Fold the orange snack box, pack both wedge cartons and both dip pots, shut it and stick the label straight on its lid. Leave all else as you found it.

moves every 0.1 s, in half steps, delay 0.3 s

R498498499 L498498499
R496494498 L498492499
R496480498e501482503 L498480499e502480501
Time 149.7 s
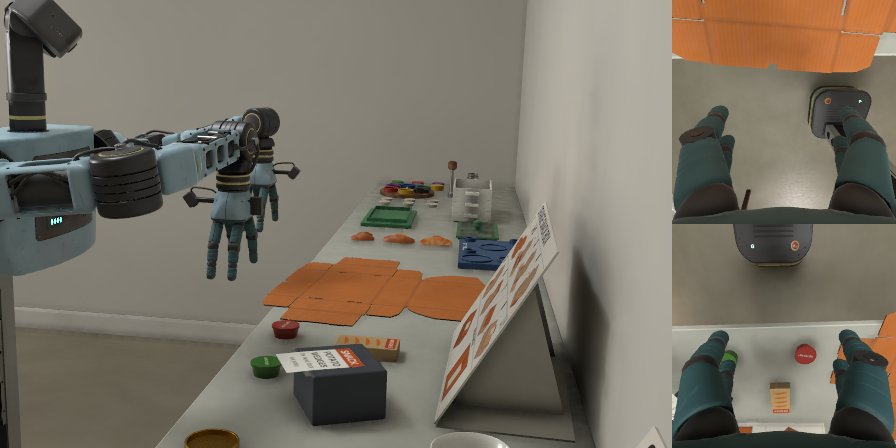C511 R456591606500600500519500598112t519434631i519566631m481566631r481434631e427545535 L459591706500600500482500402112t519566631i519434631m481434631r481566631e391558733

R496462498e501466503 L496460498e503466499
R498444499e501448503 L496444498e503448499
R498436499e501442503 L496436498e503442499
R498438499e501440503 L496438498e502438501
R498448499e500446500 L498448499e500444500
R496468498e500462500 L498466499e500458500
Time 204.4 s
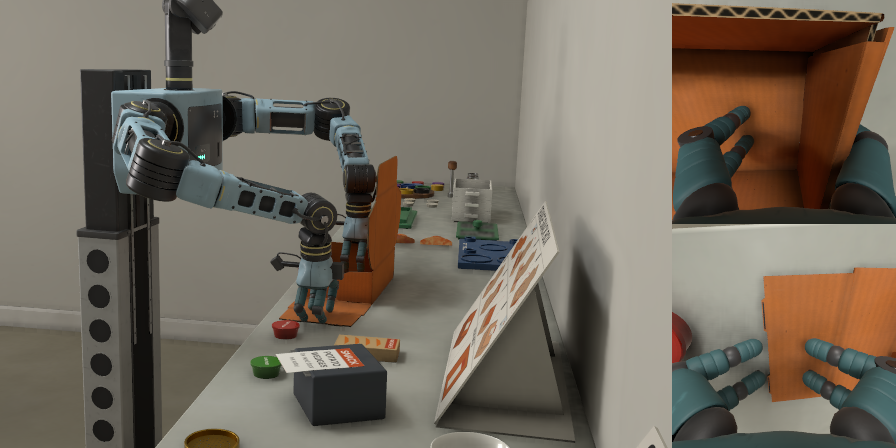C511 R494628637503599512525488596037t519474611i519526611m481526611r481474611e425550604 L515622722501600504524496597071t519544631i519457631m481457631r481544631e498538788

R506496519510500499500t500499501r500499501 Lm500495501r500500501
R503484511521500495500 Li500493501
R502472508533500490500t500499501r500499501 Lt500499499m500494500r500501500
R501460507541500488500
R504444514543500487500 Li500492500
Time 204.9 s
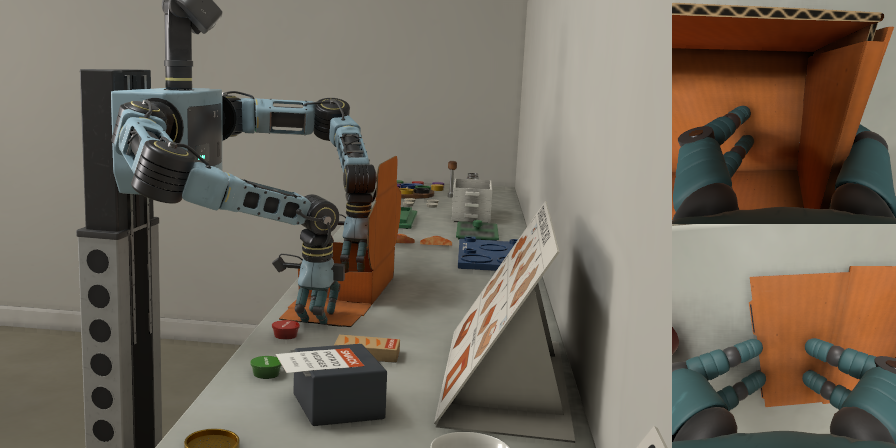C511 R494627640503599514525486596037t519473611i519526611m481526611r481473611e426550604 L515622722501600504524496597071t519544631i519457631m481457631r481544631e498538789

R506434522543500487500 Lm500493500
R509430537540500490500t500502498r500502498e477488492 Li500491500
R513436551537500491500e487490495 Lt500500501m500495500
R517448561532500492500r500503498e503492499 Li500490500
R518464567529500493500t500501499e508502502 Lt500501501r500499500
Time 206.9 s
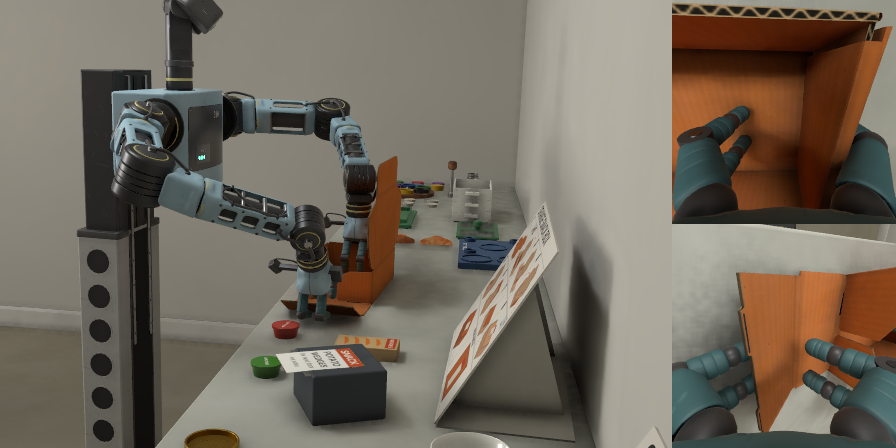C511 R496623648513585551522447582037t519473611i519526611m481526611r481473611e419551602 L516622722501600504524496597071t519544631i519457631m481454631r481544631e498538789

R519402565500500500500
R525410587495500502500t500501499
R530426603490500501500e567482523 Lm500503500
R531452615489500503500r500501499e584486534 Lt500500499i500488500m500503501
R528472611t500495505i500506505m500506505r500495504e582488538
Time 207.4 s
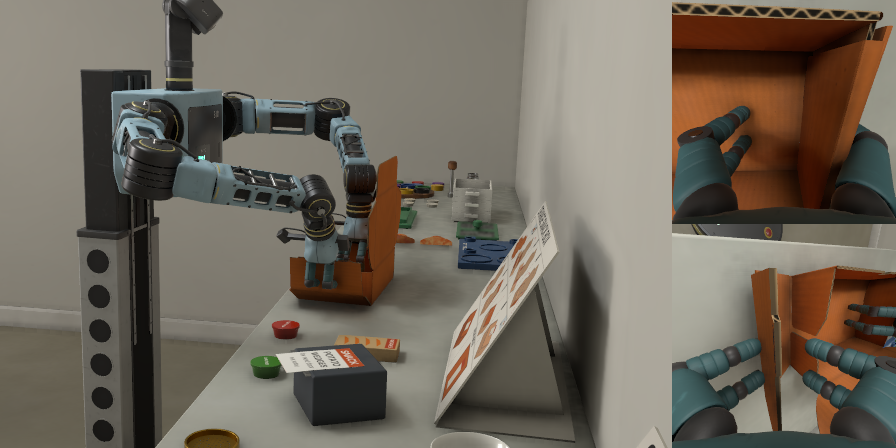C511 R500607661513585551522447582037t519473611i519526611m481526611r481473611e423548603 L516622722501600504524496597071t519544631i519457631m481454631r481544631e498538789

R518476571508500498500t500494505r500494505
R504468518524500493500m500505504r500493505 Lm500504501
R486458447537500491500t500497502r500497503 Lt500500501i500488500
R470460392538500489500r500499501 Li500488500m500505501
R461480354533500490500
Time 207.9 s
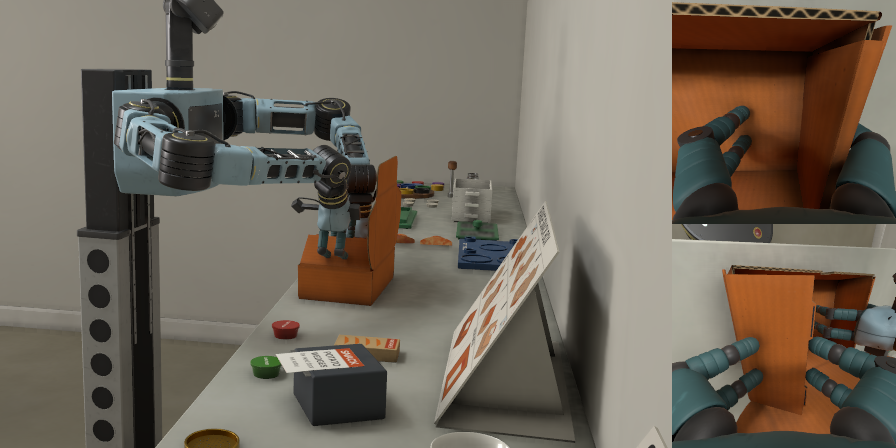C511 R504598679513585551522448582047t519468615i519531615m481531615r481468615e434546608 L516622722501600503524497597071t519544630i519456631m481454631r481544631e498538789

R456508339524500493500t500501500 Lm500505501
R458540343516500495500r500501499 Li500487500m500505500
R462558361 Lm500506500
R472554401
R482536442
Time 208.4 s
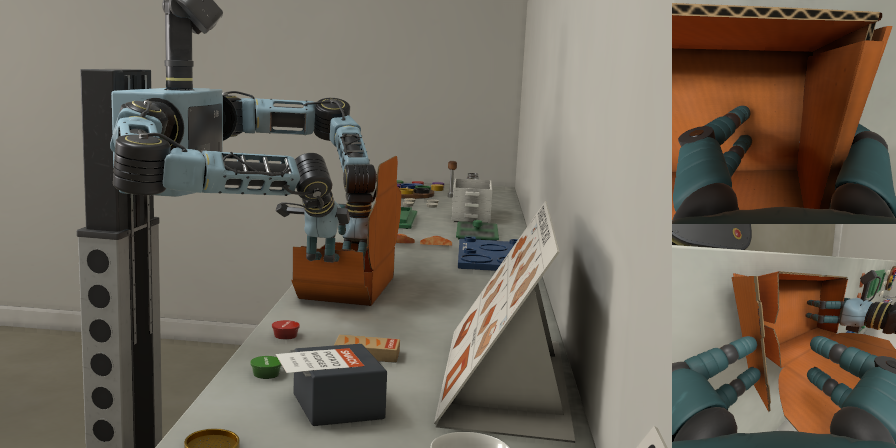C511 R498595653518572568518430569048t519468616i519532616m481532616r481467616e414547600 L515622722501600503524496597071t519544631i519457631m481455631r481544631e498538789

R491518475 Li500486499
hold
hold
hold
Li500486499m500503500
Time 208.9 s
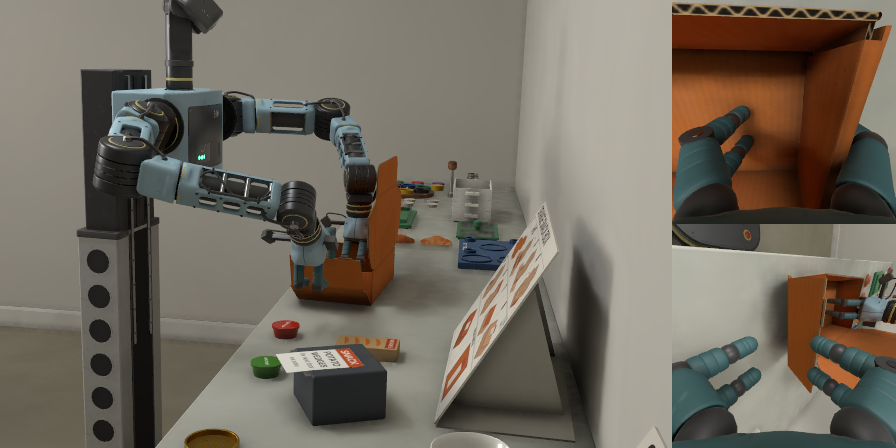C511 R494602640518570569518429568048t519468616i519532616m481532616r481468616e410548600 L516622722501600504524496597071t519544631i519457631m481457631r481544631e498538789

hold
R502508501t500505496i500495496m500495496r500505496 Lt500500499
R504524502503500499500 Li500485499
R503542504t500504496i500495496
R503556506505500498500t500501499i500497499m500497499r500503499e516514504 Lm500502501
R507560520505500498500t500506497i500490496m500490496r500510496 Lt500500501
R512558541505500498500t500502499i500496499m500496499r500504499
R518538562505500498500t500506497i500491496m500491496r500509496
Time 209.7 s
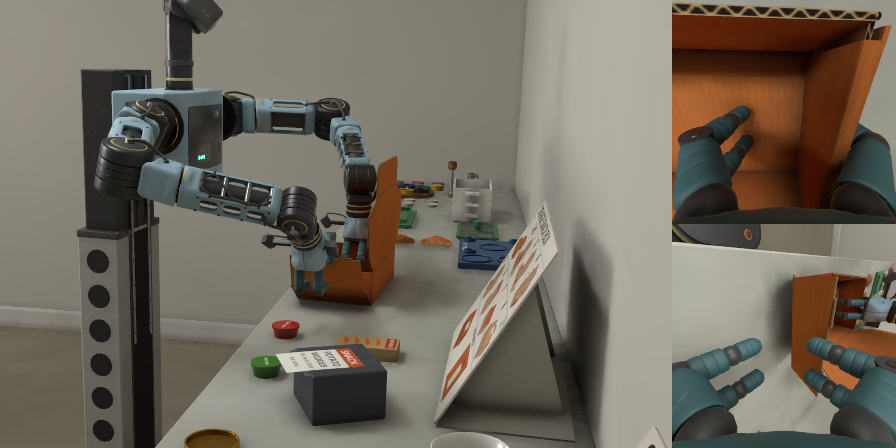C511 R495607640518570569518428567038t519473612i519527612m481528612r481472612e411549600 L516622722501600504524496597071t519544630i519457631m481457631r481544631e498538789

R520510580t500497501i500504501m500504501r500496501
R524484590500500500500t500497501i500505501m500505501r500495501 Li500485499
R526468594495500502500t500496501 Lm500501500
R525468596484500505500
R524472590470500509500e557482513
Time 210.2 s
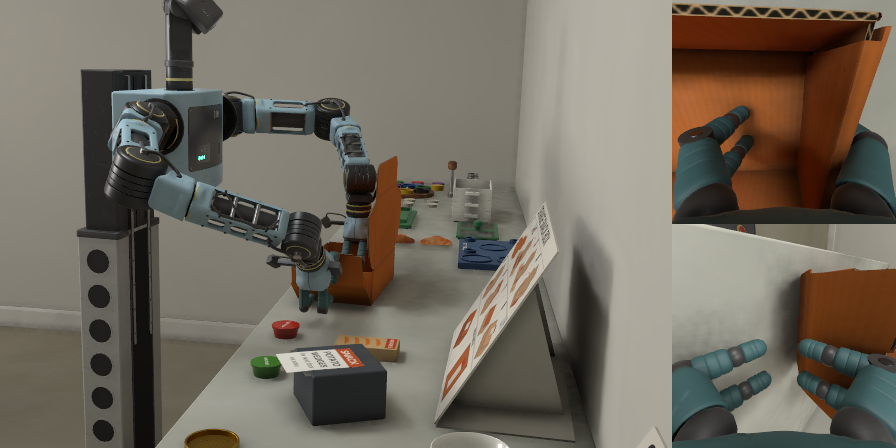C511 R497615651518567572517426565029t519476610i519521610m481522610r481478610e416553602 L516622722501600504524496597072t519544631i519456631m481457631r481544631e498538789

R521480582460500510500e572472519
R520486572453500511500m500502500e580470525 Li500485498
R514496553450500512500
R510512535449500513500m500503501 Lt500500499
R507526517449500513500i500502501 Li500489499m500500501
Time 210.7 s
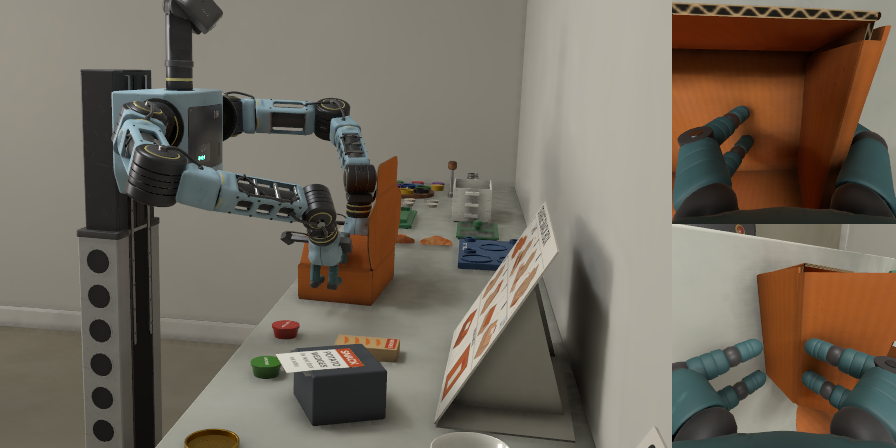C511 R502609669515579560520438576036t519473611i519525610m481525610r481474611e428550605 L516622722501600504524496597072t519544631i519456631m481457631r481544631e498538789

R505536507449500513500m500502501 Lt500499500i500499501m500501501r500498501
R501544503449500513500 Lt500495500i500513502m500507500r500492500
R500548500448500515500m500503502 Lt500494501i500517502m500508500r500490500
R500548500452500513500i500502501
R500544500460500510500
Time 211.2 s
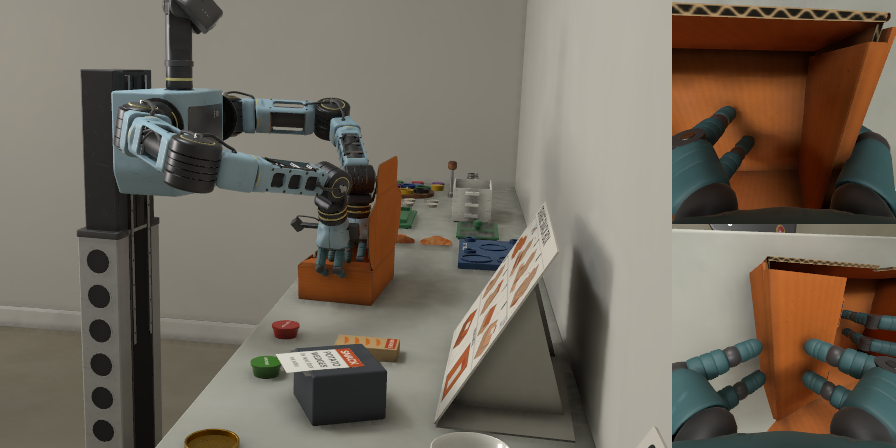C511 R503613674507595529524470592036t519473611i519526610m481526610r481474611e442546612 L515623722502600504524496597085t519544631i519443630m481458630r481544631e498538788

R500538500472500505500t500503498i500501500m500501500e537500536
R499528497485500503500
R498520495t500503499
R498514495i500496498m500496498r500504498
R498510495t500503499i500493497m500493497r500507497
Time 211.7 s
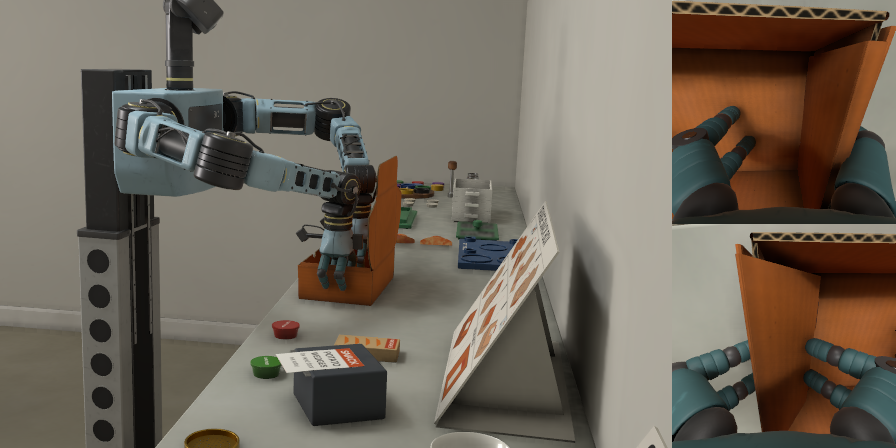C511 R503622674500600502525498597036t519475610i519526611m481527612r481473611e451547621 L515623722501600504524496597077t519540631i519447630m481460630r481538631e498538788

R497508494t500501499i500495498m500495498r500505498
R498504492t500503498i500495497m500495497r500505497
R497502489
R497502489
R497502489i500496498
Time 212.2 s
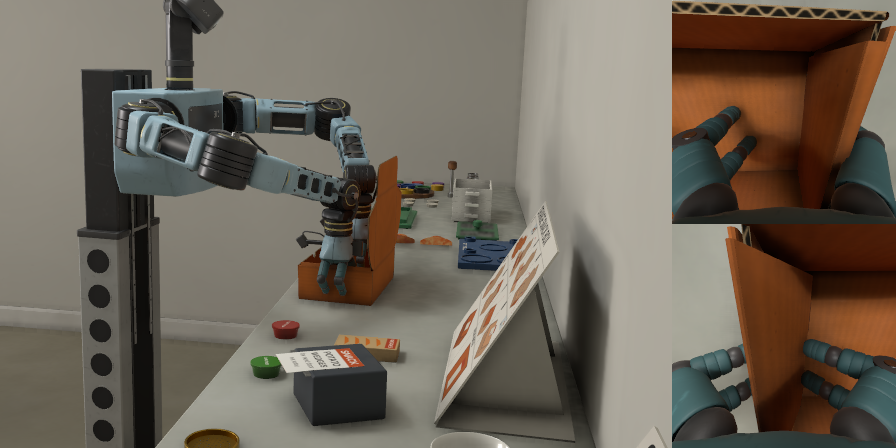C511 R503624673500600500525500597029t519478608i519523609m481524610r481478609e451547621 L515623722501600504524496597076t519540631i519447630m481461630r481538631e498538788

R497506489t500501500 Lt500498500i500512502m500505499r500496499
R497512489i500495498m500496498
R497518489t500502499i500494497m500495497r500502499 Lt500499499m500502499r500497498
R498522492r500502499 Lt500500499i500510502m500500499r500499499
R498524492t500502499i500494498m500495498r500503499 L498516504508500498500t500501499i500509501m500498499r500500499
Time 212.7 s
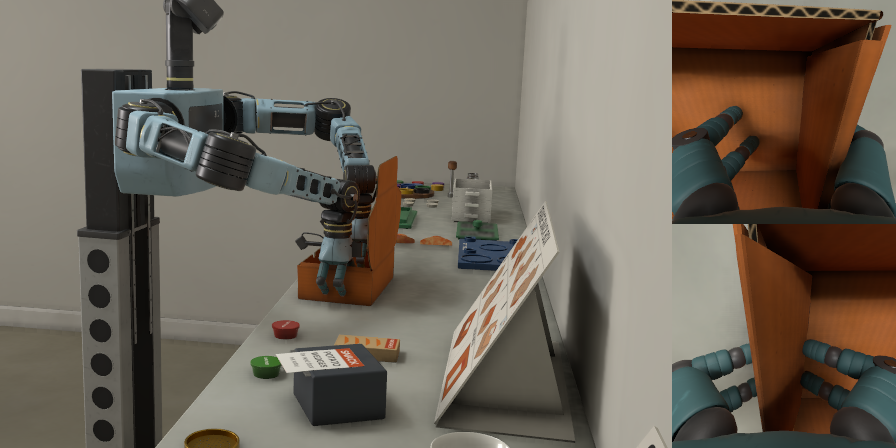C511 R503625672500600500525500597027t519480607i519523608m481523609r481480607e451547620 L515623722501600504524496597073t519538631i519449630m481465629r481536631e498538788

R498524495m500496499r500503499 Lt500502499i500507501m500496499r500502499
R498520495t500504498i500494499m500495498r500505498 Lt500503499i500506501m500496499r500503499
R501500498t500505498i500494499m500494498r500505498 L500500500500500500500
Rt500505498i500493499r500506498 Lt500502501m500496503r500503502
Rt500505498i500494498m500495498r500506497
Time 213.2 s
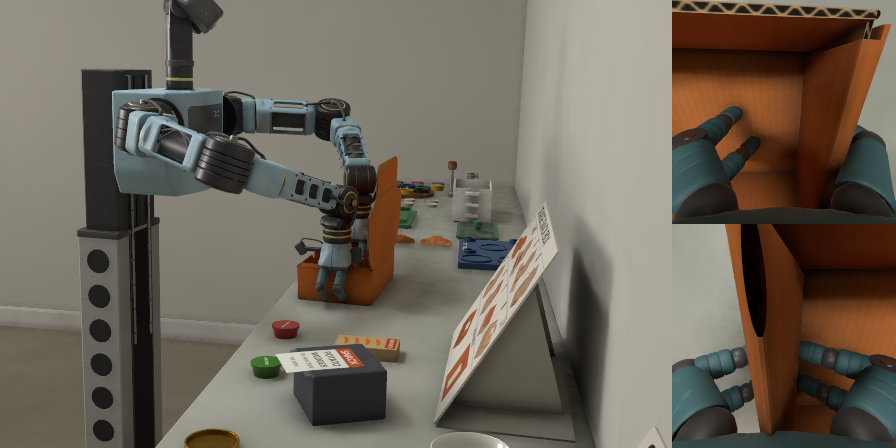C511 R503627671500600500525500597019t519482607i519518605m481518606r481483606e451549621 L515623722500600504524496597074t519539630i519449630m481464628r481537629e498538788

R498500499i500493497m500495497r500507496
Rm500494497r500507496
Rt500505497i500493496r500508496 Lt500503500i500503500m500495501r500504500
R497502501i500493496r500508495 Li500503500
R496508500i500492495m500494496r500509494 L496508503505500498500t500502500i500503500m500494501
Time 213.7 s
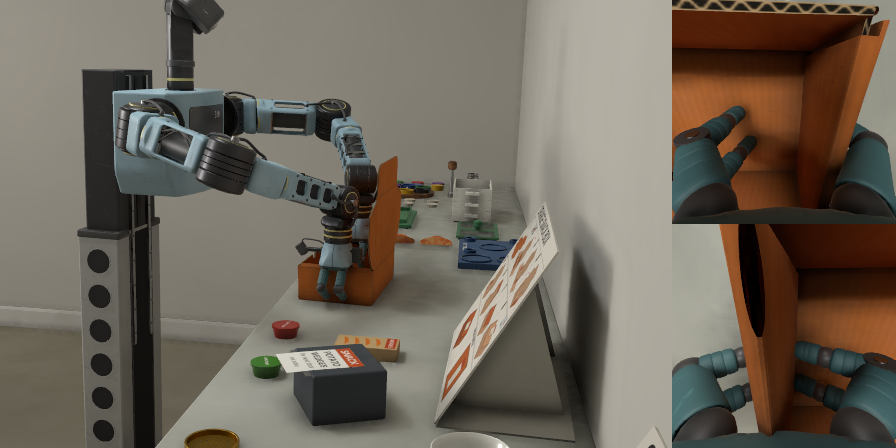C511 R503627671500600499525501597014t519485607i519515606m481515606r481485606e451549621 L516623722500600503524497597072t519541631i519453631m481460630r481540631e498538789

R494516499503500499500t500506496 L494514506511500497500m500494500
R494522499i500492494m500493495r500510493 Li500501500m500493500
R494526499500500500500t500506496i500492494
R494528499496500503500m500493495 L495516504507502499500i500502501m500493501
R496532500495500502500 Li500503501
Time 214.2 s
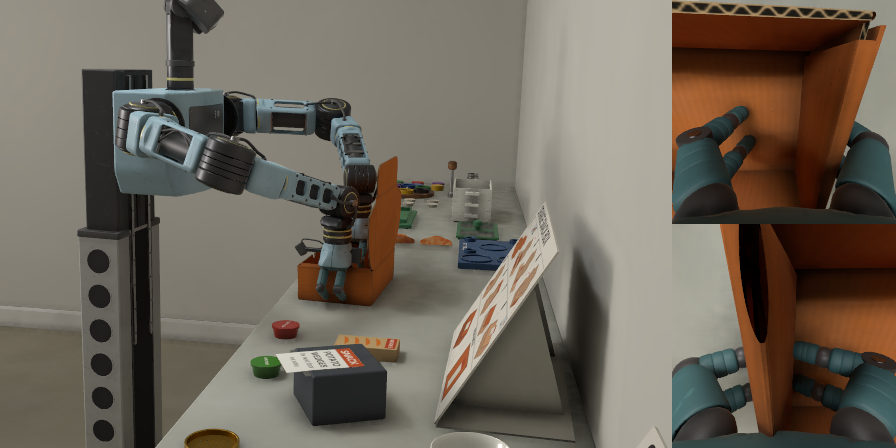C511 R503628671500600499525501597012t519485606i519513605m481514606r481485606e450549621 L515622722502600505523495597073t519544631i519455630m481459631r481544631e498538788

R496532500495500502500t500507496i500492495m500493495r500510494 Li500504501
R495530502497498501500
L496516503506502501500i500505501
Rt500505496i500497498m500498498 Lm500493500
R496528503503500499500 Li500505501m500492500
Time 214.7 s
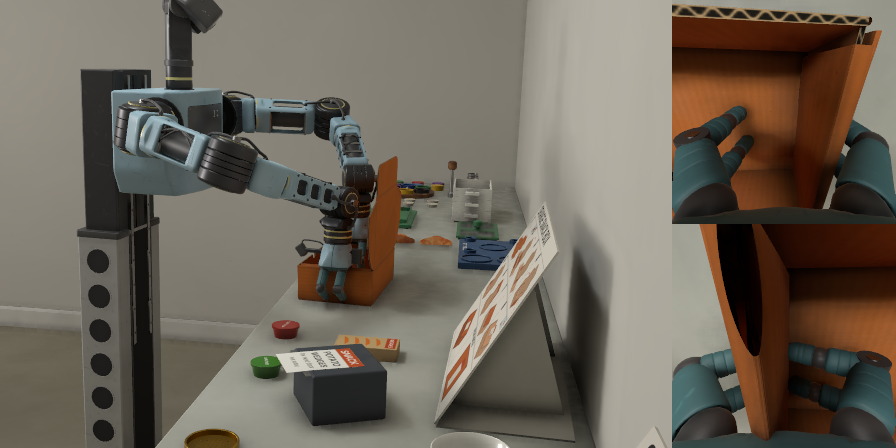C511 R502628670499600494525506597006t519487606i519508603m481509603r481487605e452549623 L515622722503600505523494597074t519544631i519454630m481457631r481544631e498538788

Li500506501
hold
Li500507501m500491500
R495526504507500499500t500503498i500500499m500501501r500506498 Li500507502
R495522504515498497500t500501499i500502501m500504502r500503499 Li500508502
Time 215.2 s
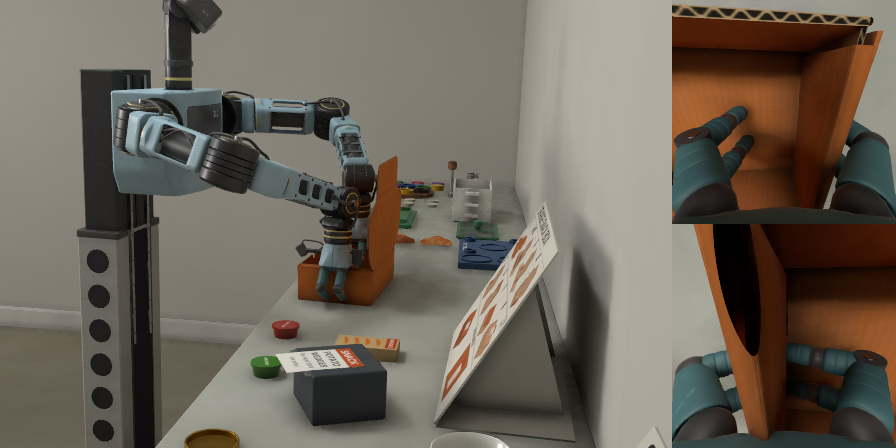C511 R502628670498600492525508596004t519487606i519508603m481508602r481487604e453549623 L515622722502600505523495597074t519544631i519454630m481457631r481544631e498538788

R495522504518498496500t500500499i500504502m500505503r500501500 Lm500491500
R496528503514498496500t500499500i500504502m500505502r500501500 Lm500493500
R496534500505500498500i500504502m500504502r500501500 Lm500496500
R496536500500500500500t500501500i500503502m500504502r500501501 Lm500497500
R496536500496500503500t500501501r500501501 Lm500499500
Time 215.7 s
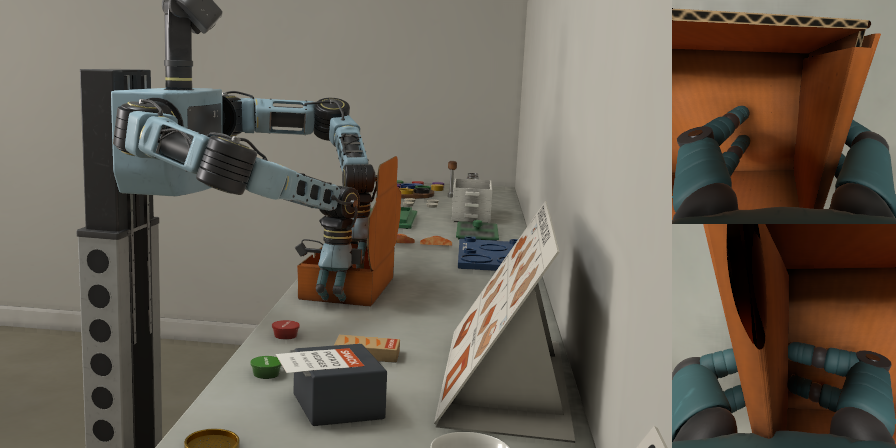C511 R503628670499600497525503597010t519485606i519511604m481512605r481485605e451549621 L515622722502600505523495597072t519544631i519456631m481452631r481544631e498538788

R496534500495500502500i500502501 Li500507501m500500501
Rt500501500m500502501r500501500 Lm500501500
Ri500502502 Lm500502500
R495526497502500501500 Lm500502500
Rm500503504r500502500 Lm500503500
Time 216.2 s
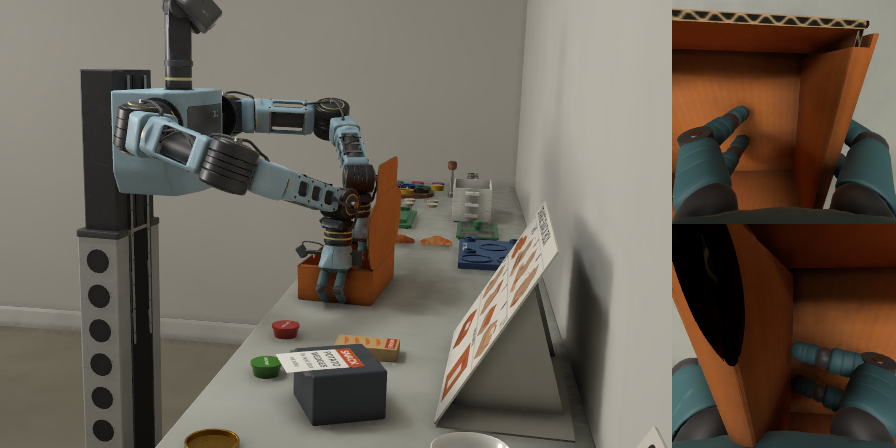C511 R503629671498600493525508597014t519483608i519513604m481514604r481483607e453550623 L515622722502600505523495597072t519544631i519456631m481451631r481544631e498538788

Lm500504500
hold
R496522498t500501500i500502503m500502503r500501500 Lm500505500
R496498503508500498500i500501501m500501501 Lm500505500
R500470509516500495500t500499500i500501500m500501500r500499500 Lm500505500
R499464511518500496500t500498500i500502500m500502500r500498500
R500468509514500496500m500501499
Li500504501
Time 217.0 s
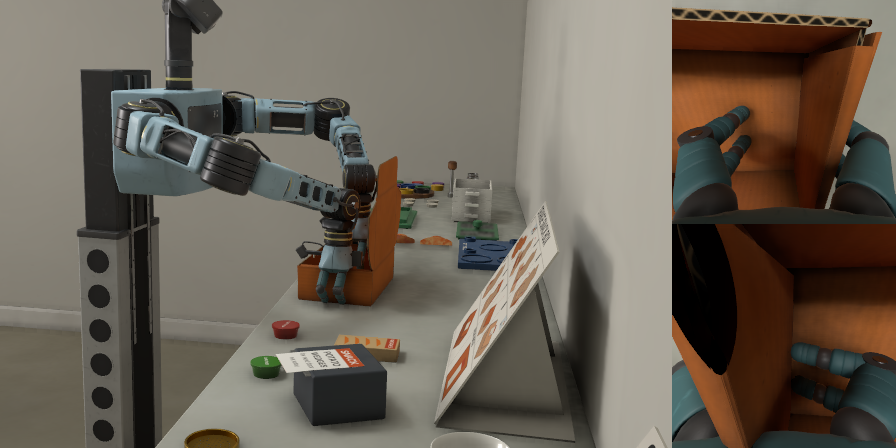C511 R502629671498600494525507597015t519482608i519514604m481515604r481482607e452550623 L515622722501600505524495597071t519544631i519457631m481455631r481544631e498538788

Rt500501499r500501499
Rt500502499i500499499 Li500503501
Rr500502498 Li500502502m500503501
Rt500503498i500498499r500503498
hold
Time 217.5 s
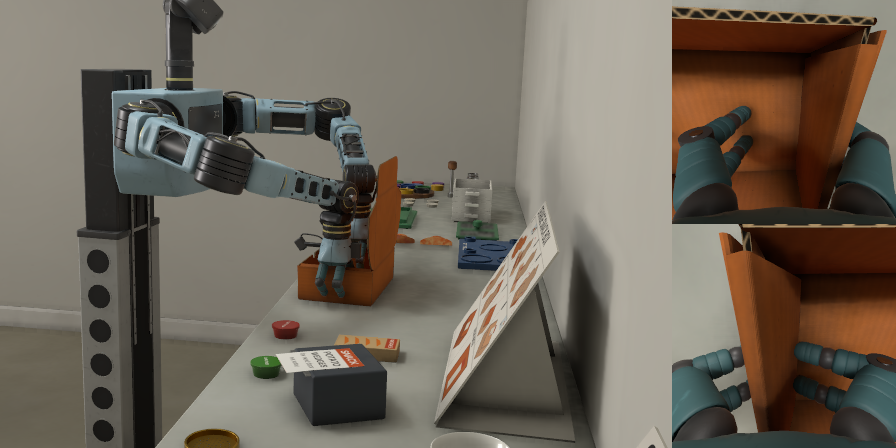C511 R502625672500600501525499597021t519479609i519516604m481516603r481479608e450548620 L515622722501600505524495597070t519544631i519458631m481456631r481544631e498538788

R501498503503500499500t500500501i500504505m500500506r500499501 Li500501501
R500494500508500498500e493494492 Li500501501
R500492500511500497500
R497494496514500496500t500503498i500499500m500500501r500503498 Li500501501m500504500
R498498495518500496500t500508495i500491495m500492494r500511494 Li500501501
R498500495521500495500t500511492i500484489m500486487r500517489 Li500500501
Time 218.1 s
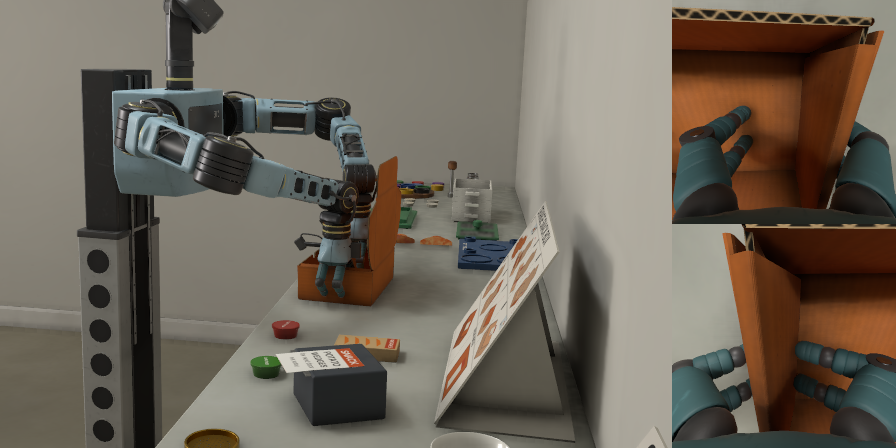C511 R502624672501600504525496597024t519479610i519519608m481517608r481478609e449548619 L515622722501600505524495597070t519544631i519457631m481455631r481544631e498538788

R499500497523500495500t500511492i500484488m500484485r500516489
R500498500524500493500t500510495i500488493m500487491r500514492
R501496503522500494500t500509495i500492498m500491496r500512494
R499496502520500493500 Li500499501
R501498503516500495500t500507496
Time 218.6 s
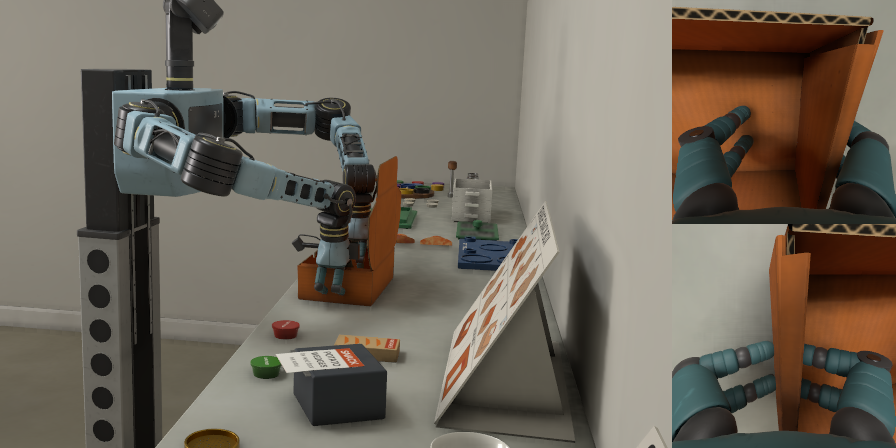C511 R502624671504598517525483595005t519487606i519508602m481508602r481487604e443549614 L515622722501600505524495597070t519544631i519457631m481456631r481544631e498538788

R501500503511500497500i500491494m500490492
R501500503r500512492 Li500498501
Rm500489490
hold
Li500498501
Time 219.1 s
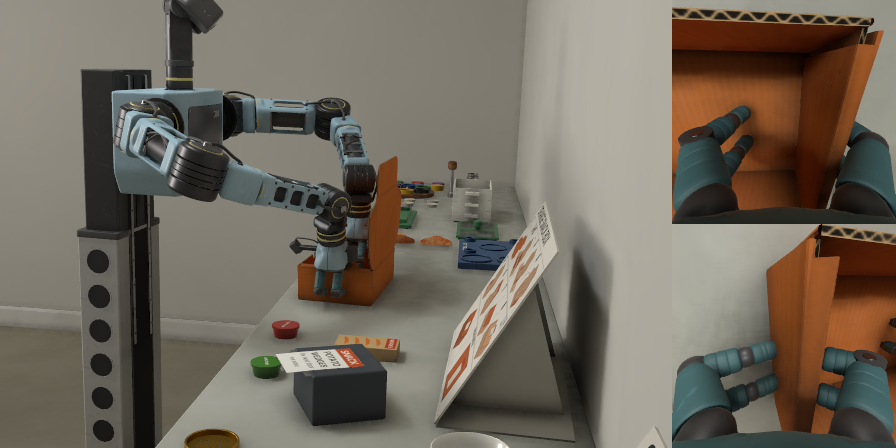C511 R502624671507596528524471593005t519488606i519509606m481509605r481488606e440550612 L515622722501600505524495597070t519544631i519457631m481456631r481544631e498538788

R499500502500500500500i500492494m500490491r500511493
R498504499486500504500t500505497i500493496m500491492r500509495
R497508496470500509500t500504498i500494497m500492493r500508496 Li500497501
R498514495457500513500i500495497r500507496
R497520496454500514500t500503498i500496498m500493494r500506497 Lm500502500
R499526497465500510500i500497499m500494495 Lm500502501
R499532497t500503499i500498500m500495497r500505498 Li500498501
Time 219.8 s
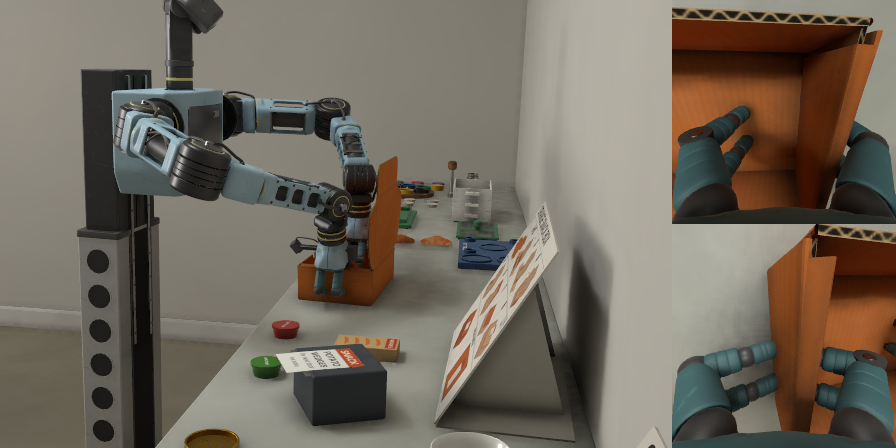C511 R502624671505598520525480595005t519488607i519509605m481509604r481488606e444549614 L515622722501600505524495597071t519544631i519457631m481456631r481544631e498538788

R498536499492500502500t500503498i500497498m500498501r500506497
R498540499r500505498e509512512
R498544499e509514512
R498538499496500503500i500497499 L498518504
R497534501494500503500i500497500r500504500
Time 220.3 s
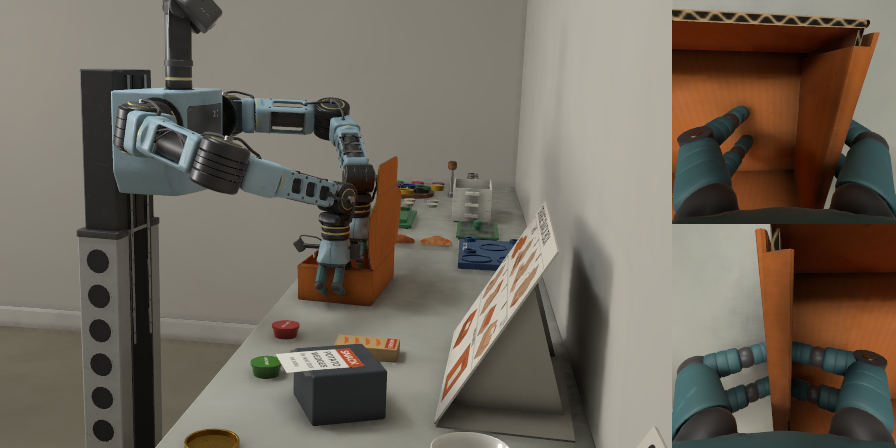C511 R502626670501600501525499597004t519488606i519508604m481508602r481488604e449549619 L515622722502600505524495597072t519544631i519456631m481456631r481544631e498538788

R499536502491500504500 Lm500502500
R499534502490500506500
R499532502490498506500
R499532502 Lm500501500
hold
